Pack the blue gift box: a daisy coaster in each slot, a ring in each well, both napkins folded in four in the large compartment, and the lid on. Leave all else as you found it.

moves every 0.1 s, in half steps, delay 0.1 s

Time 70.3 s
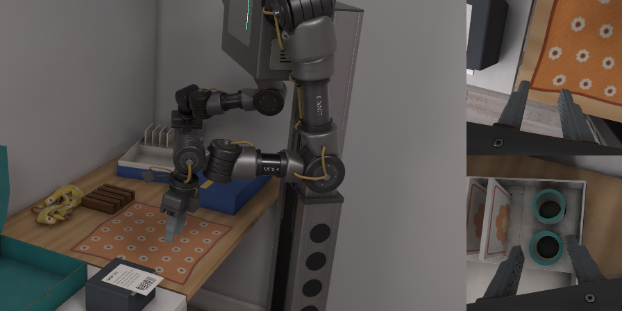C521 R468681752494588546599501512052e539621699 L476673553487599502540503592036e560626562

R503482437489460481500 L458508515489562500500
R506500420485448476500 L462508518489564498500
R505504407487442475500 L461508516490564495500
R505504401489442474500 L460510512491562493500
R507504400491442474500 L460510512489562493500
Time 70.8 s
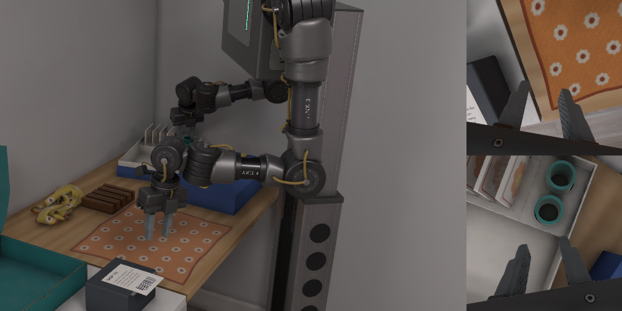C521 R469676736493593537589489544036e544614715 L466676556490599500583509555036e549628558

R507504400491440475500 L458510515489564493500
R506506402491438480500 L459508516491564493500
R507504398491438482500 L460508514489562493500
R508504396491438482500 L462508511487562494500
R507502398492438484500 L461508509497560492500
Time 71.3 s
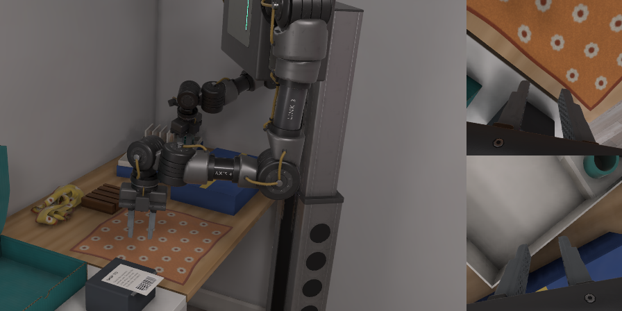C521 R471677711495596528552479583036e536607732 L456678560495600495600505502036e534628555

R507504398490438484500 L463508511513556489500
R505504399489438487500 L476506510516536490500
R505504399490436489500 L492502507507516495500
R507504398490436491500
R508502397491436493500
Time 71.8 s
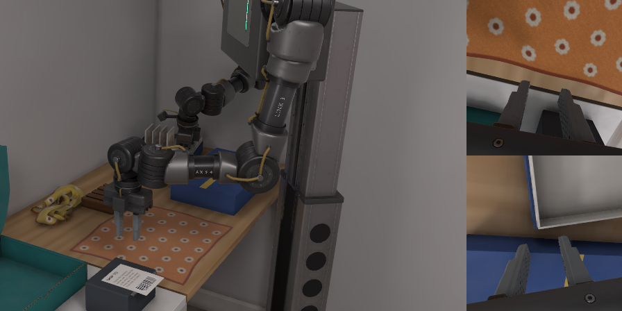C521 R472678687494598518499482598036e526611732 L448680562500600500593500464036e524627560

R508504397488436491500
R505504401488438491500
R505504401489438493500
R507502400490436497500
R506502402491438499500
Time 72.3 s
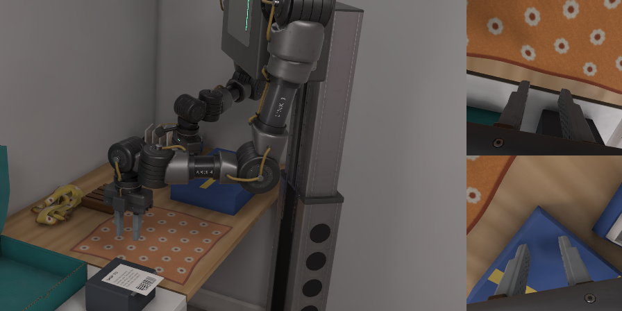C521 R474679661494600507446491583036e522618721 L449680562500600500593500464036e524627560

R506502402490438497500
R507504404495438491500
R509504406500440487500
R507502434503458490500
hold
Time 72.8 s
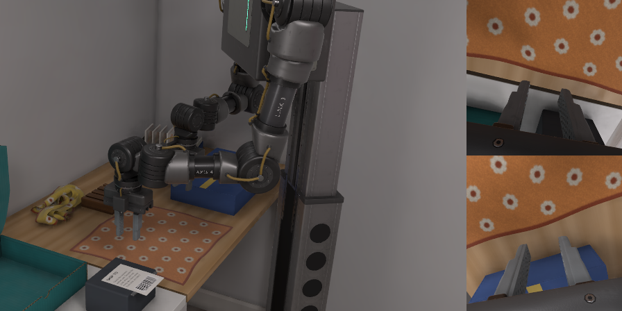C521 R475680637498600499410499543036e519625702 L449680562500600500593500464036e524627560

hold
hold
hold
hold
hold
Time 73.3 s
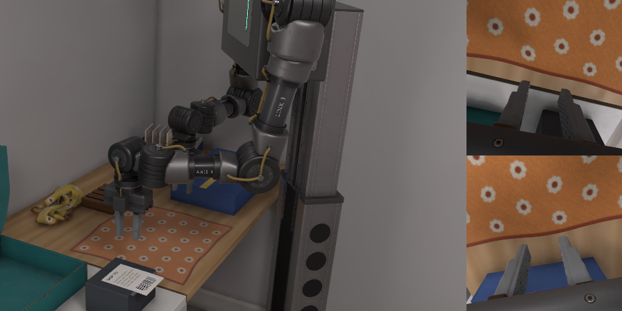C521 R476680634500600500406500535036e518626698 L449680562500600500593500464036e524627560

R499500498
hold
hold
hold
hold
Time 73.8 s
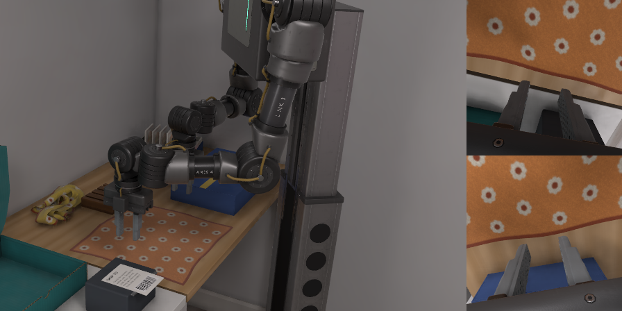C521 R476680633500600500407500536036e518626698 L449680562500600500593500464036e524627560

R501522502 L501524502
R502546506 L501546502
R505560507 L503560501
R505558507 L503560501
R505558507 L503560501502500499500
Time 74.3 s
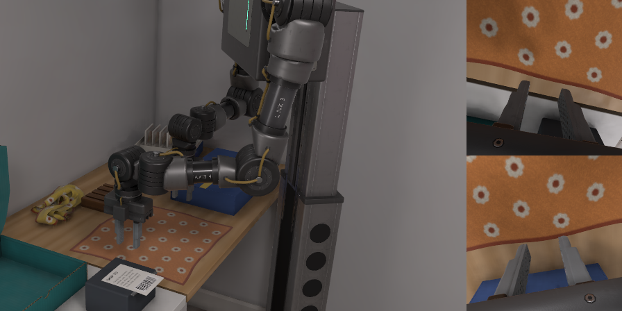C521 R476686634500600500407500536036e519626699 L449686562500600500593500464036e524627555

R505556507 L501556502
R503546503 L501544504
R501530502 L500530500
R500514500 L500516500
R500504500
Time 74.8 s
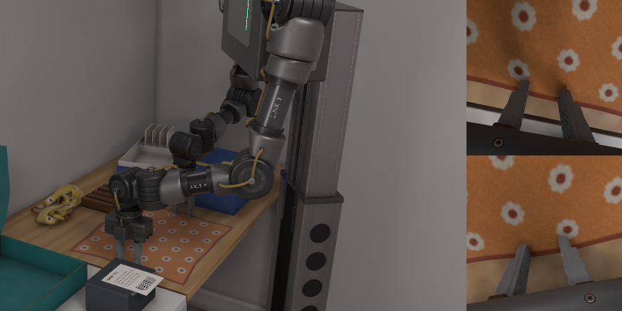C521 R477700635500600500407500536036e519626698 L449700563501600500593499464036e521626549

R500504500502500499500
R500504500502500499490 L502506499500500500490
hold
hold
R501504502500500500497 L502506499500500500497
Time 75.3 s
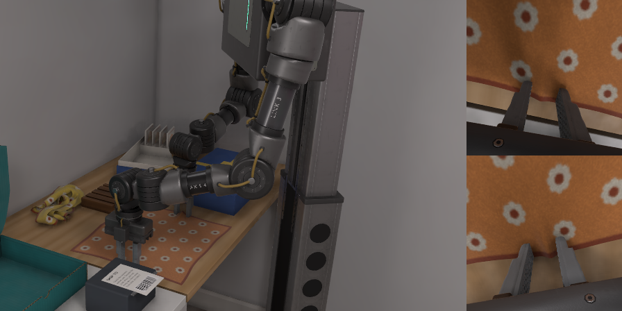C521 R477700635500600500407500536029e518626698 L449700563500600500593500465031e521626549

hold
hold
R499504503500500500490 L503506501502500499490
hold
hold
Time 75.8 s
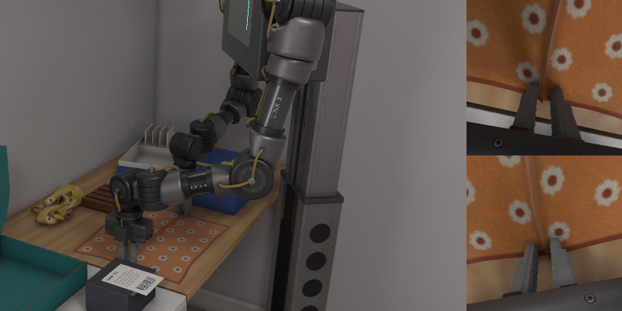C521 R477700635500600500407500536013e519626698 L449700563500600500594500465014e521626549

hold
R500504500502500499493 L500506500499500498493
R500504500502500499493 L500506500499500498493
L502506499500500500495
hold
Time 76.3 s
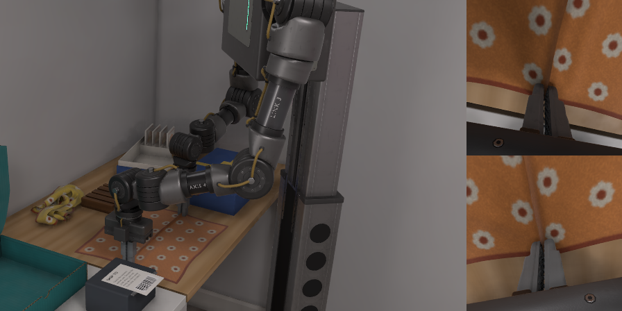C521 R477700635500600500407500536003e518626698 L449700563500600500594500465004e521626549

hold
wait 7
R501504502500500500495
hold
hold
hold
